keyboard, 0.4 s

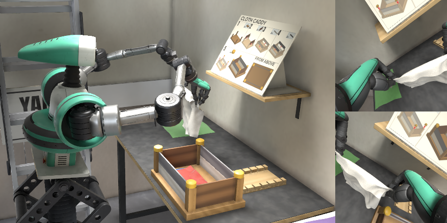R 148 561 1708, -5 99 10, 92 1 38, 0, tips 16 40 125, 25 49 125, 6 49 125, -10 43 56, -22 42 51. L 87 538 1886, 2 100 -7, -92 0 -39, 0, tips 13 -40 125, 24 -49 125, 7 -51 127, -10 -43 56, -22 -42 51. Base. Camera 1660, 1 34 94, 100 -2 0

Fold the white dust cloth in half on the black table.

R> d16 f40 w29 L> d18 f36 w30
